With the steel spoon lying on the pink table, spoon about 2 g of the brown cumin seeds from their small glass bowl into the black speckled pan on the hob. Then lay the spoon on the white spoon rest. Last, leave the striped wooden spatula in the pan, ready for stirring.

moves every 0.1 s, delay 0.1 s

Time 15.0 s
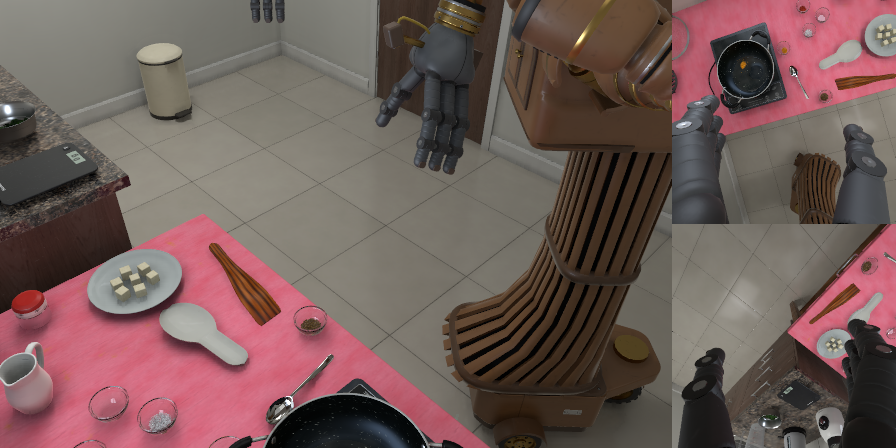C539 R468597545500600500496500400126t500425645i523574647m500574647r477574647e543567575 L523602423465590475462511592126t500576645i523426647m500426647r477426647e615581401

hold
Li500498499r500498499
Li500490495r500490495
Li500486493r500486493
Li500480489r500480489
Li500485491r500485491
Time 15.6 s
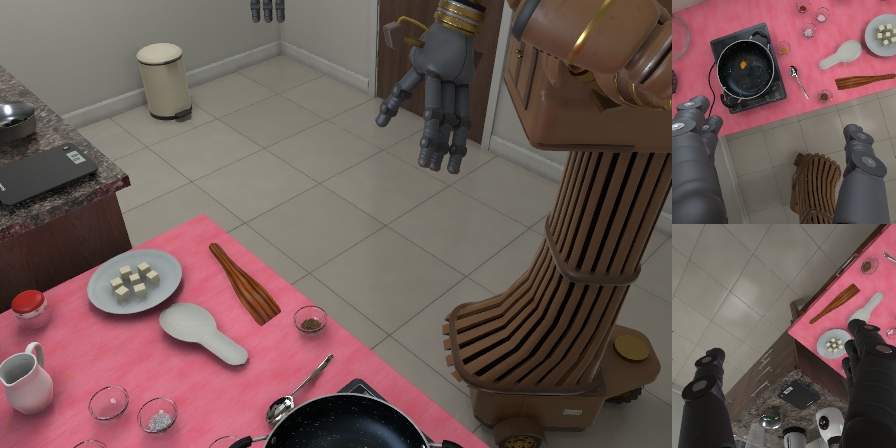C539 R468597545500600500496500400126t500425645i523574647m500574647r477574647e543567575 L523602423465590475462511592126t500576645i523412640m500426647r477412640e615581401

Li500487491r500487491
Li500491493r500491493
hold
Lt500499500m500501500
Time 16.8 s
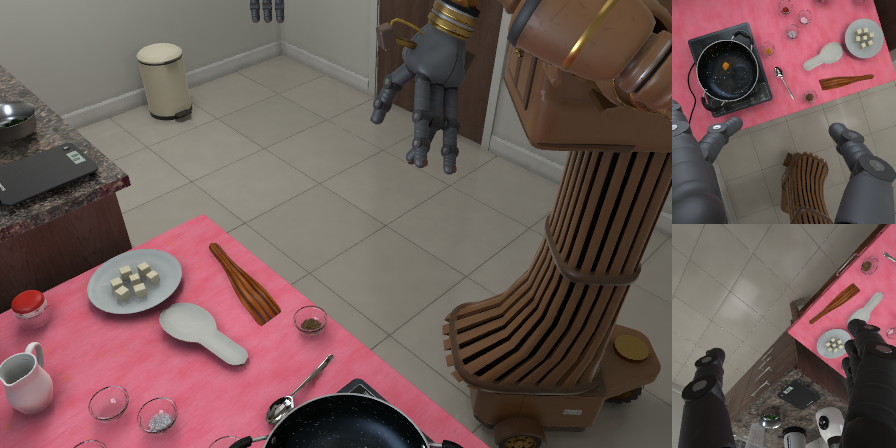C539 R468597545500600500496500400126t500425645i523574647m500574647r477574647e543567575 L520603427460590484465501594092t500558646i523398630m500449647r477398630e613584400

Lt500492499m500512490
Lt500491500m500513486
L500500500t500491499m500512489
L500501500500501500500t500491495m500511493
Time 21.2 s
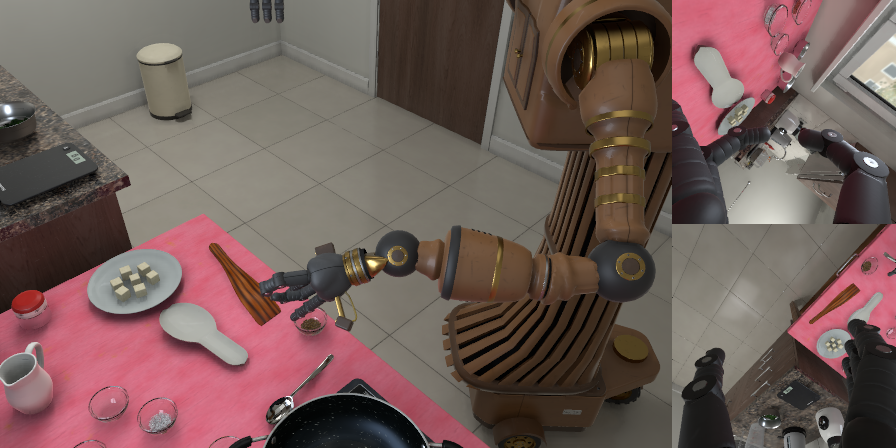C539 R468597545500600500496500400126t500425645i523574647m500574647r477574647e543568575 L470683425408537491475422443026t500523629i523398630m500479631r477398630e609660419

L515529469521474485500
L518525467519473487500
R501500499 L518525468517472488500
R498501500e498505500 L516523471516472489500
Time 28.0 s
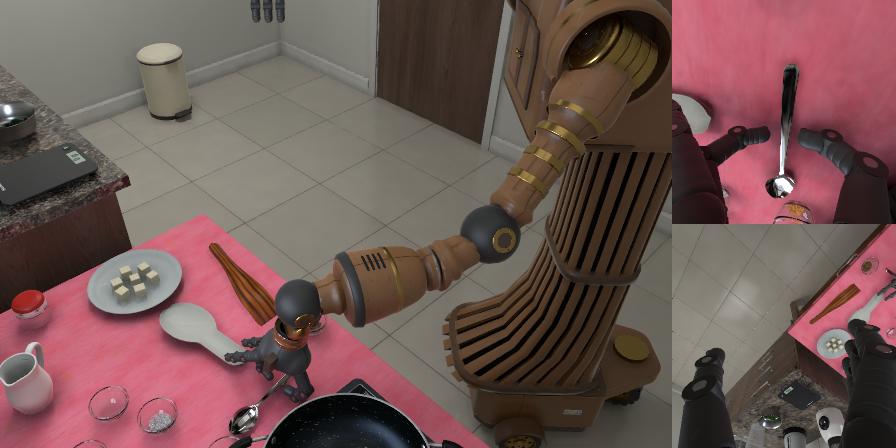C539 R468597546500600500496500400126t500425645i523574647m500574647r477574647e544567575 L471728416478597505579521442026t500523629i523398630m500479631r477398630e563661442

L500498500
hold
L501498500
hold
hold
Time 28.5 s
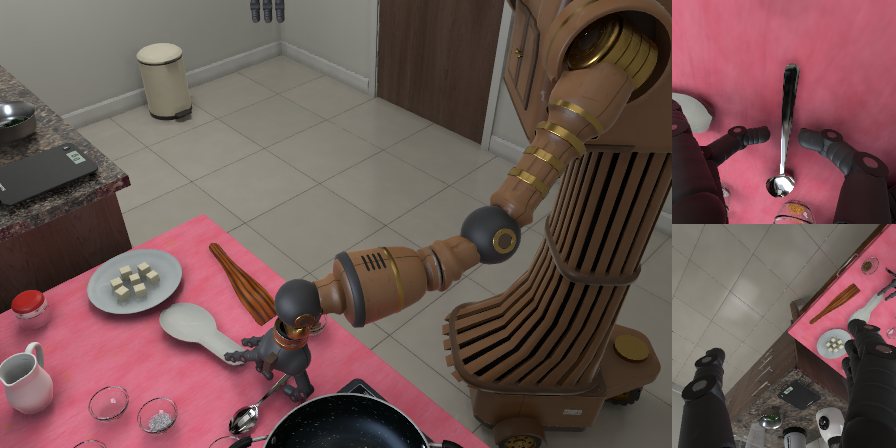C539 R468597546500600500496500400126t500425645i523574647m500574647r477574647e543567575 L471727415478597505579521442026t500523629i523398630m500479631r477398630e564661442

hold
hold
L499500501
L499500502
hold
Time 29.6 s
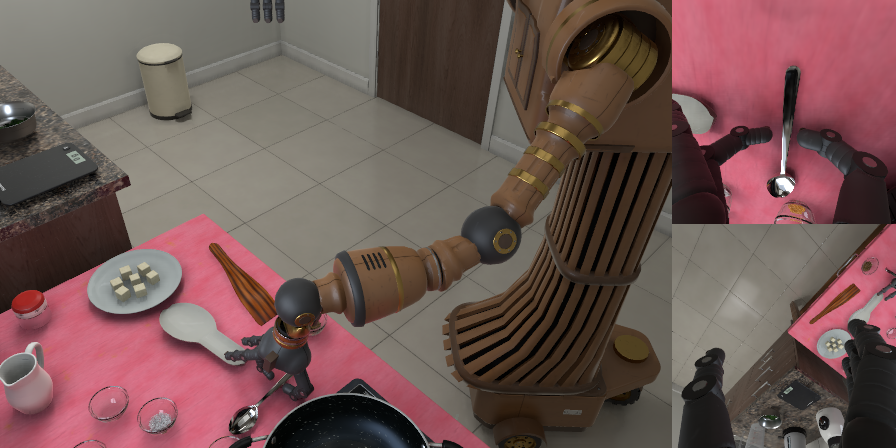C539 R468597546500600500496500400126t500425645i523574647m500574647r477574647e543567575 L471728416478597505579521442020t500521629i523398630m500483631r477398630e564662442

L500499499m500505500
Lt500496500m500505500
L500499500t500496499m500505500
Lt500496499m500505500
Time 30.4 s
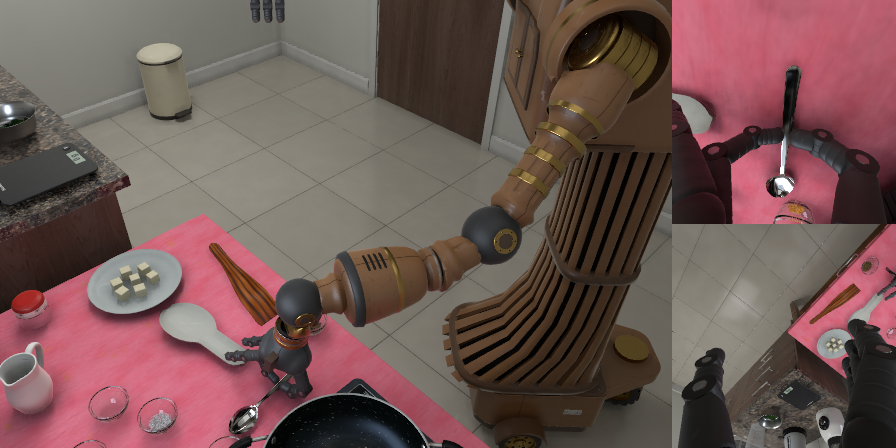C539 R468597546500600500496500400126t500425645i523574647m500574647r477574647e543567575 L471727416478597505579521442003t500514629i523398630m500492631r477398630e564662442

Lt500498498i500503502m500506496r500503502
Li500506505m500506495r500506505
Lt500496498i500507506m500507496r500507506
Li500504503r500504503
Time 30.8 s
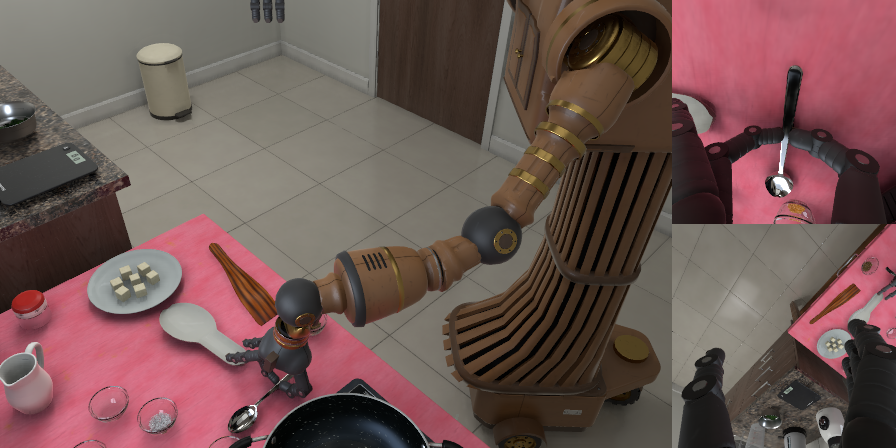C539 R468597546500600500496500400126t500425645i523574647m500574647r477574647e543567575 L471727416478597505579521442003t500514629i523403634m500493631r477403634e564662442

L501499500i500503502r500503502
L501498500
L500494500i500503502r500503502
L500489500i500504502r500503502
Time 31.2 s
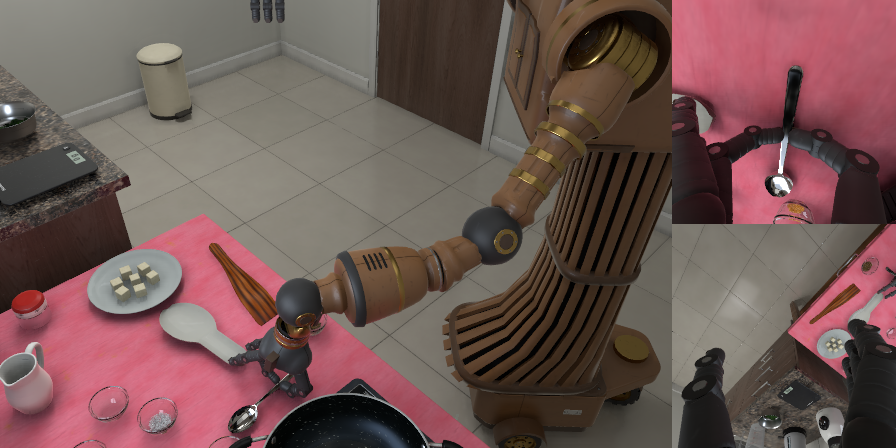C539 R468597546500600500496500400126t500425645i523574647m500574647r477574647e543567575 L471727416478597505579521442003t500513629i523408638m500493631r477408638e564662442

L500483500
L500480500i500503502r500503502
L500482500i500505503
L500487500
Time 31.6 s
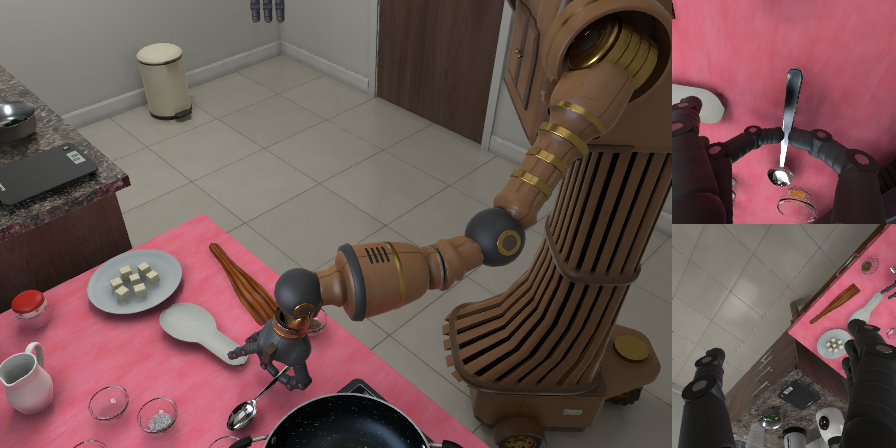C539 R468597546500600500496500400126t500425645i523574647m500574647r477574647e543567575 L471720416478597505579521442003t500513629i523412640m500493631r477411640e565661440

Li500502501
L500497500i500501500
hold
Li500502501
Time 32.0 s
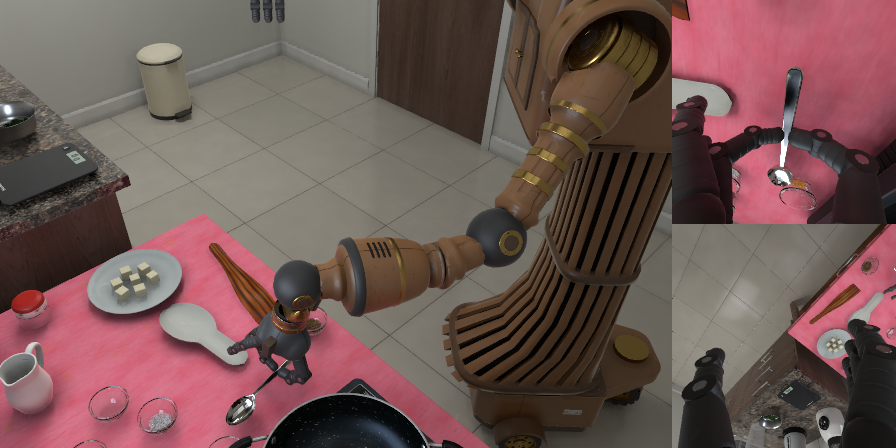C539 R468597546500600500496500400126t500425645i523574647m500574647r477574647e543567575 L471717416478597505579521442003t500513629i523416642m500493631r477412641e565661439

L501499502501500500500i500501500m500508495
L502493507503500499500t500494496m500512492
L504485513505498497500t500492496i500502501m500514491r500501500
L507473523509495495500i500503502r500502501
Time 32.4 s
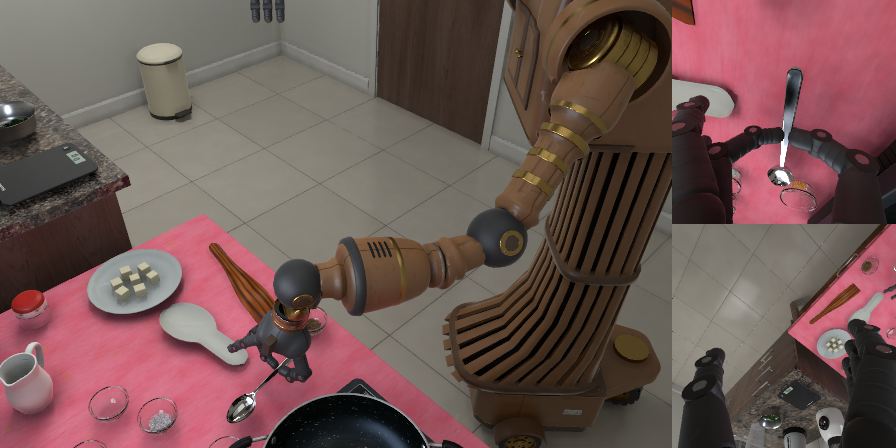C539 R468597546500600500496500400126t500425645i523574647m500574647r477574647e543567575 L472715418479598508579521443003t500513629i523418643m500493631r477413641e565660439

L509463532514494493500r500503501
L510461536518492492500i500503501r500504502
L509464537521490491500
L508471535524489490500m500514490r500505502
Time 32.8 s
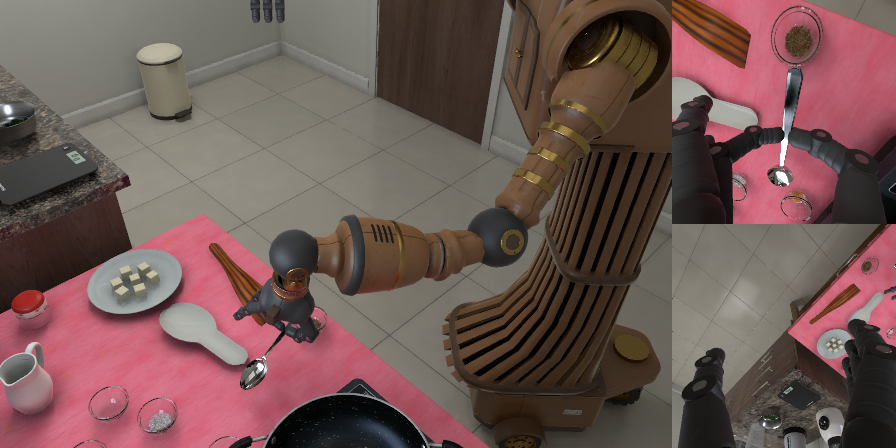C539 R468597546500600500496500400126t500425645i523574647m500574647r477574647e543567575 L475702430486596524586524454002t500513629i523421645m500493632r477416642e565659438

L506477532526489490500
L505481528527488490500
L506484525527487491500i500500501r500502501
L507486522527487492500
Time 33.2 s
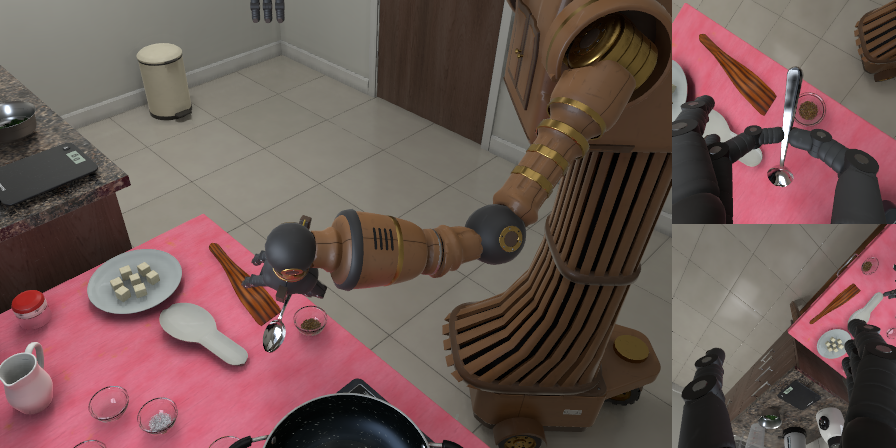C539 R468597546500600500496500400126t500425645i523574647m500574647r477574647e543567575 L478690447492580560596522482002t500513629i523422645m500493632r477421644e564657436

L509489520526487493500
L509493519524488494500
L509498517521489495500
L509504514516492497500
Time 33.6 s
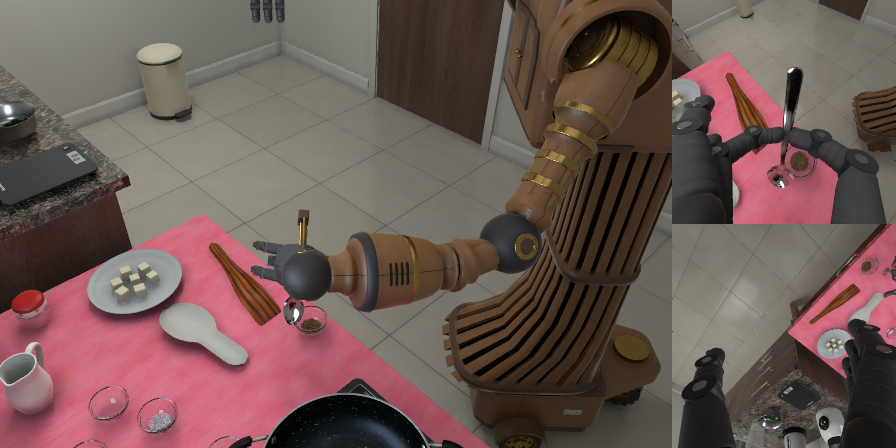C539 R468597546500600500496500400126t500425645i523574647m500574647r477574647e543567575 L481686456486554583599514508002t500513629i523422645m500493632r477422645e573660432

L508507513512494498500
L506507510508496499500
L504505506504498499500
hold
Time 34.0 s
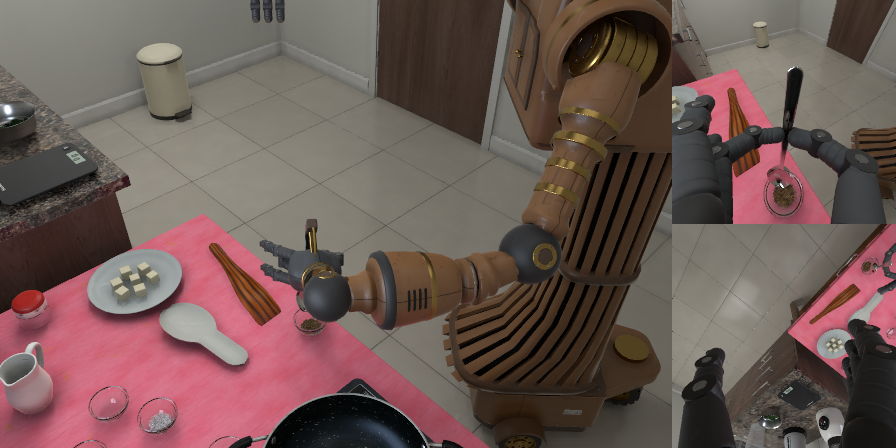C539 R468597546500600500496500400126t500425645i523574647m500574647r477574647e543567575 L484689461480541589598509518002t500513629i523422645m500493632r477422645e579664432

L501500501
hold
L501500500
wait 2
L500504500
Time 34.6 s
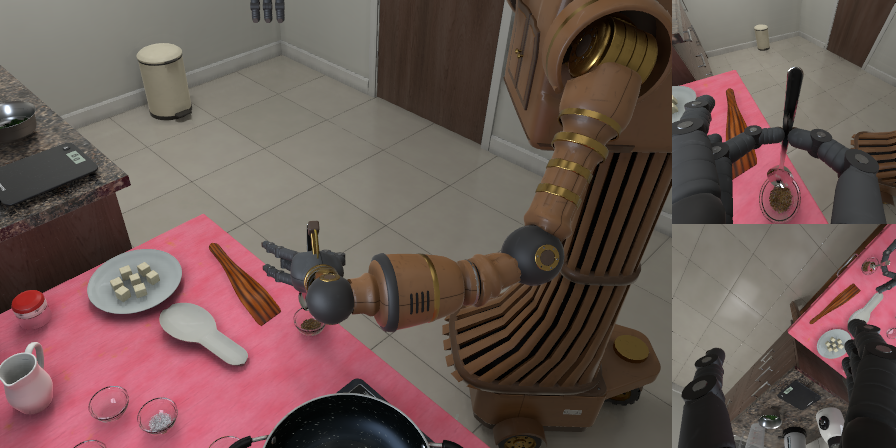C539 R468597546500600500496500400126t500425645i523574647m500574647r477574647e543567575 L485689461480541589598509518002t500513629i523422645m500493632r477422645e579664432

L500509500501500500500
L500513500
L500515500501500500500
L501515501499500500500
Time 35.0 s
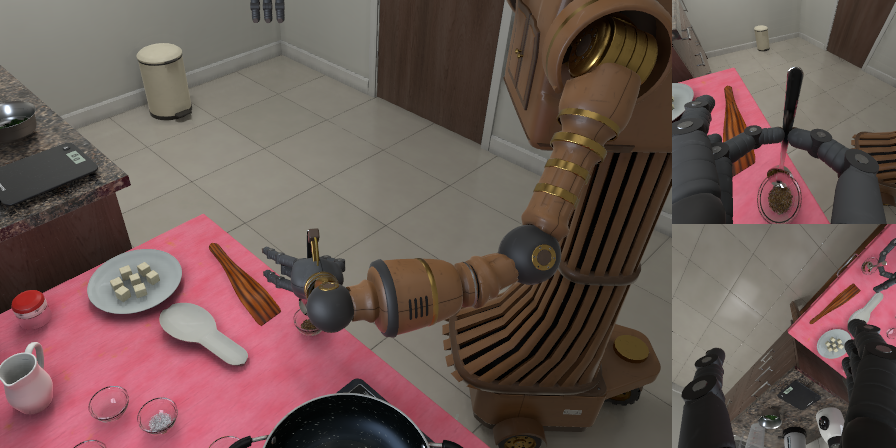C539 R468597546500600500496500400126t500425645i523574647m500574647r477574647e543567575 L485694461480539590598508518002t500513629i523422645m500493632r477422645e578665434

L501512502497499500500
L502509505493498502500
L504507508488496504500
L506506509486495505500
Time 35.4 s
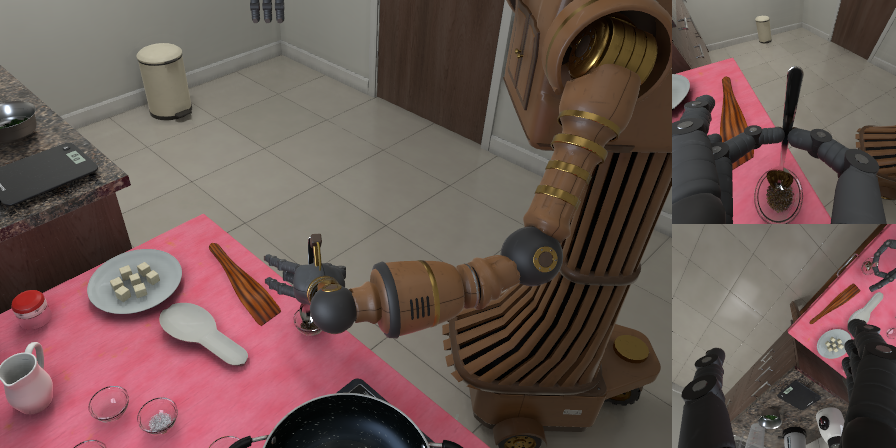C539 R468597546500600500496500400126t500425645i523574647m500574647r477574647e543567575 L485699463476548584597513520002t500513629i523422645m500493632r477422645e583668434

L506507510485495505500
L505508509485496505500
L505508509485497505500
L505509508484498505500
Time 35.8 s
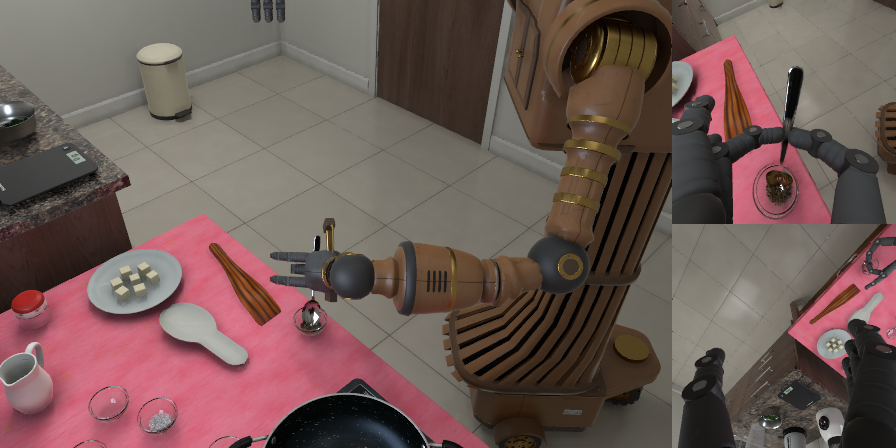C539 R468597546500600500496500400126t500425645i523574647m500574647r477574647e543567575 L487703467467564569594526522002t500513629i523422645m500493632r477422645e592670432

L505510508484499505500
L504510507484499505500t500493496i500499499m500515489
L503510506484499504500
L502510506484500504500
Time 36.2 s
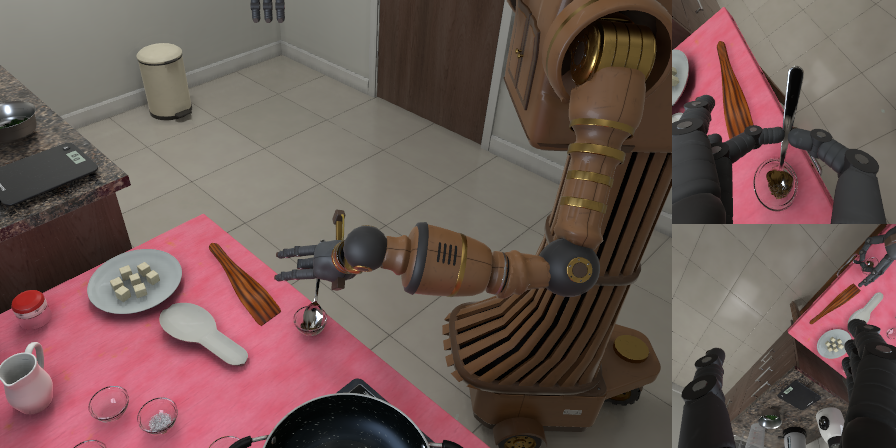C539 R468597546500600500496500400126t500425645i523574647m500574647r477574647e543567575 L489708470461577551592537515002t500513629i523422645m500493632r477422645e597674435

L501510506483500504500i500501500
L501510506483501502500
L501509506483501501500
L500507505484502499500
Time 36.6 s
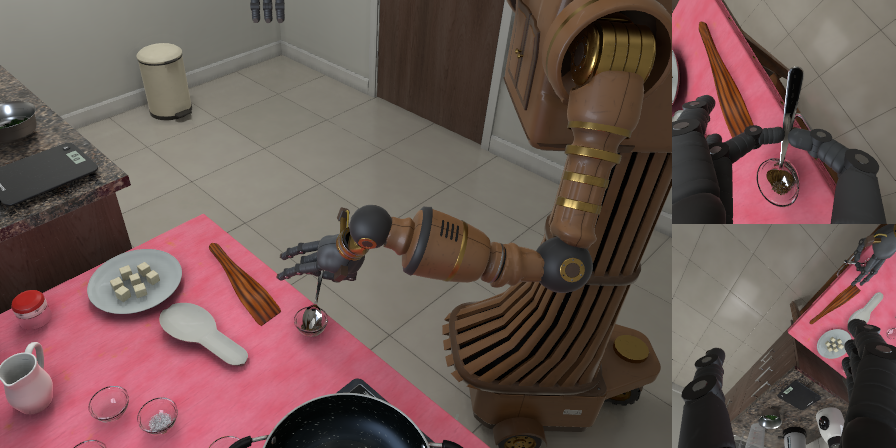C539 R468597546500600500496500400126t500425645i523574647m500574647r477574647e543567575 L489713472458585530590543504002t500513629i523423645m500493632r477422645e597680445

L499506505485503496500
L499504505485503494500
L499501505486503493500
L500499506487503493500
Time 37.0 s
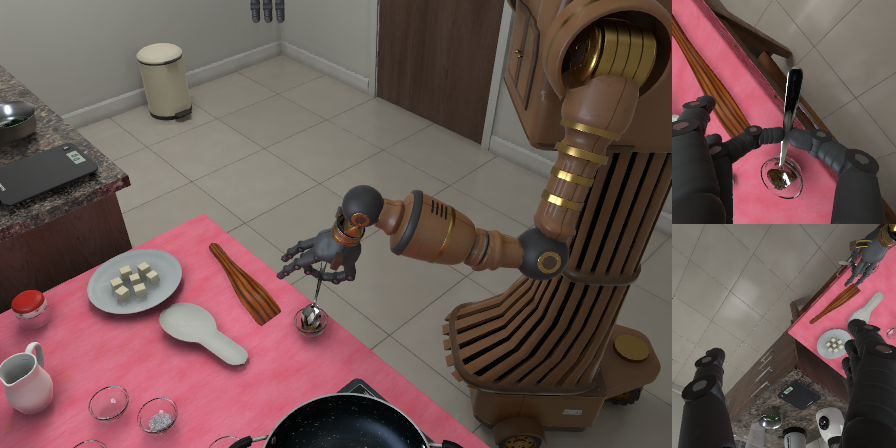C539 R468597546500600500496500400126t500425645i523574647m500574647r477574647e543567575 L489715473466593513593535491002t500513629i523423645m500493632r477422645e591685459

L501499507488502494500
L501498507489501497500
L500498506490500500500
L500499505492500501500
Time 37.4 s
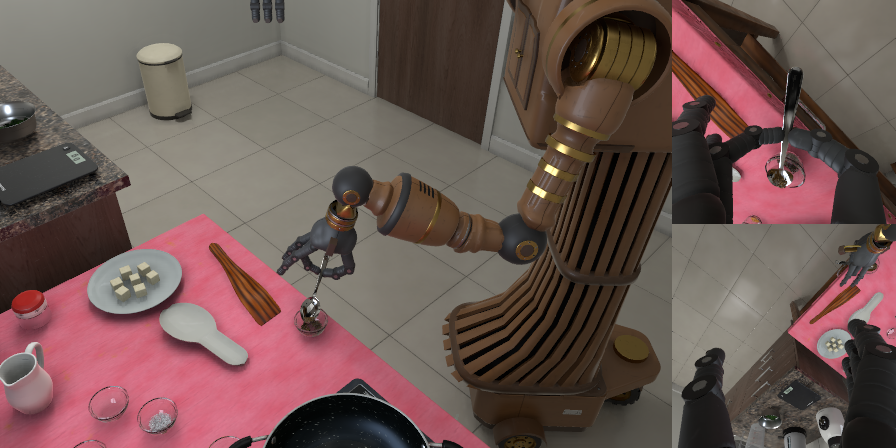C539 R468597546500600500496500400126t500425645i523574647m500574647r477574647e543567575 L489715475471596499594529484002t500513629i523423645m500493632r477422645e587687469

L500499504494500501500
hold
L500500500499500500500
hold
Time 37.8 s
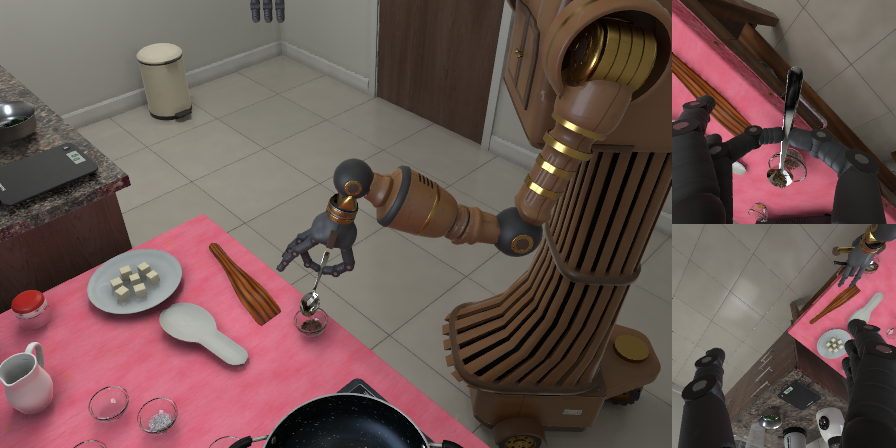C539 R468597546500600500496500400126t500425645i523574647m500574647r477574647e543567575 L489714477470595492594529482002t500513629i523423645m500493632r477422645e587688476

L500499500
hold
hold
hold
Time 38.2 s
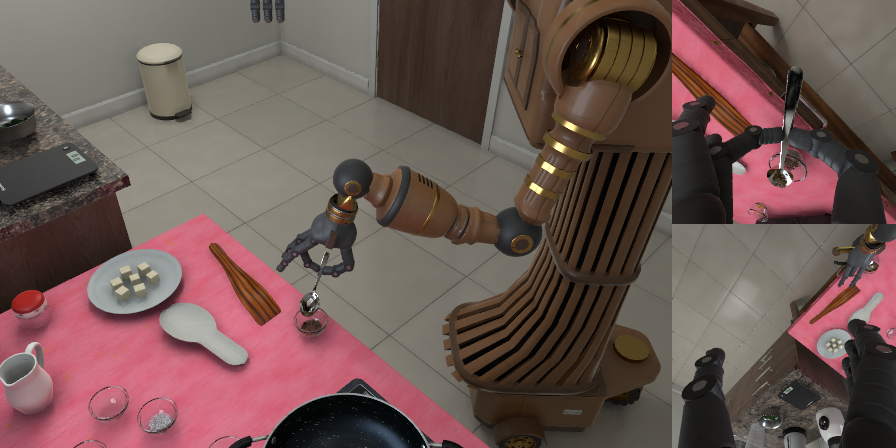C539 R468597546500600500496500400126t500425645i523574647m500574647r477574647e543567575 L489714477470595492594528482002t500513629i523423645m500493632r477422645e587688476

hold
L500497497499499500500
L499493493499497500500
L499488487499495500500
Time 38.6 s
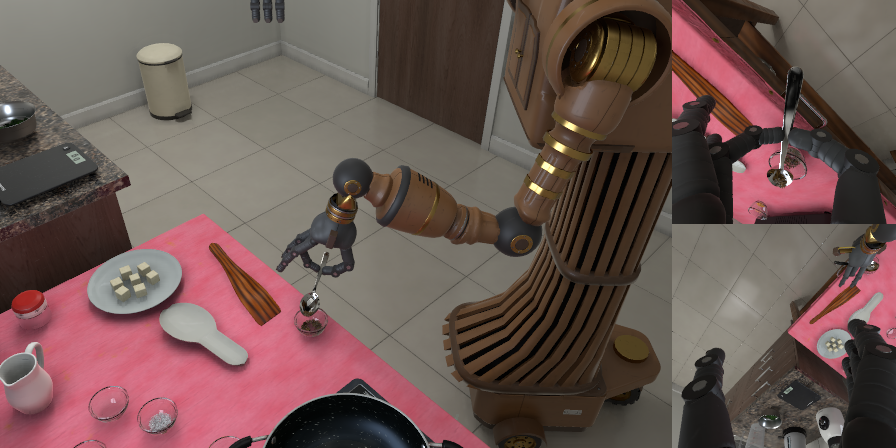C539 R468597546500600500496500400126t500425645i523574647m500574647r477574647e543567575 L489713475470595491595528484002t500513629i523423645m500493632r477422645e586688475

L498483482498493500500
L497479476498491501500
L497476470499490501500
L496475465499488500500
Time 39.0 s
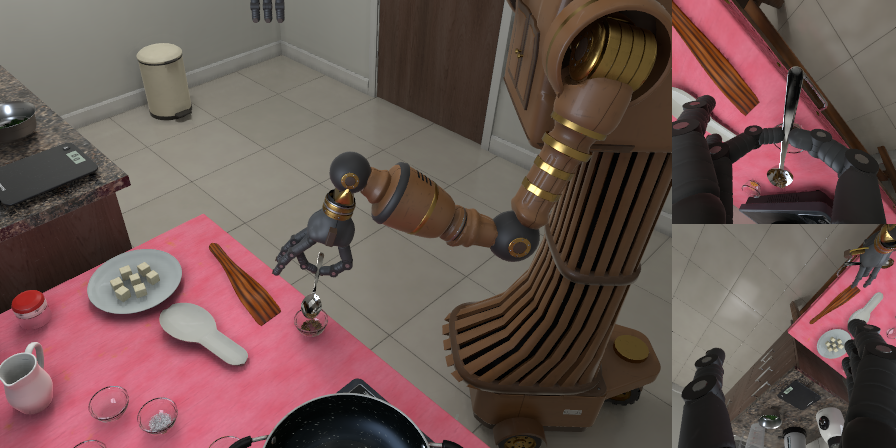C539 R468597546500600500496500400126t500425645i523574647m500574647r477574647e543567575 L488706467471595486596529494002t500513629i523423645m500493632r477422645e584686470

L495474461500486500500
L496474458501485500500
L496474456501485500500
L495477454501485500500
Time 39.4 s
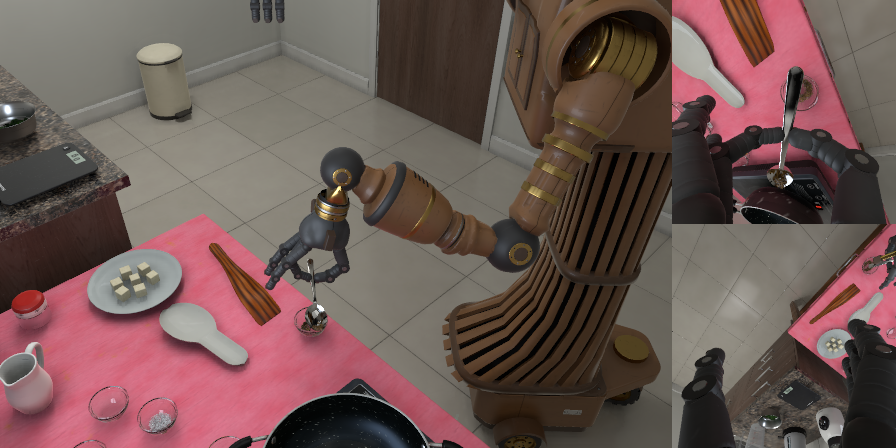C539 R468597546500600500496500400126t500425645i523574647m500574647r477574647e543567575 L485693446475595480594529517002t500513629i523423645m500493632r477422645e577676451

L496481452501485500500
L496487449502484500500
L496492446502484501500
L497494445503484502500
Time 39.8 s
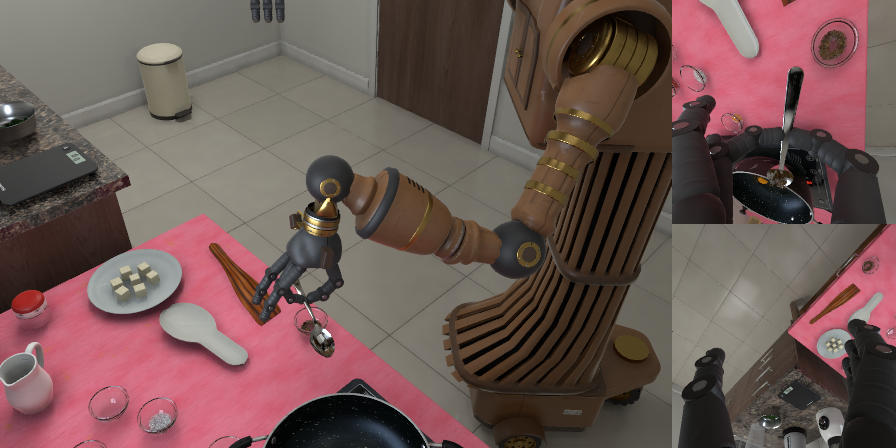C539 R468597546500600500496500400126t500425645i523574647m500574647r477574647e543567575 L484688427480595478589528537002t500513629i523423645m500493632r477422645e575668440

L497494445504484503500
L498492449506485505500
L500490454509487507500
L503487460513490510500
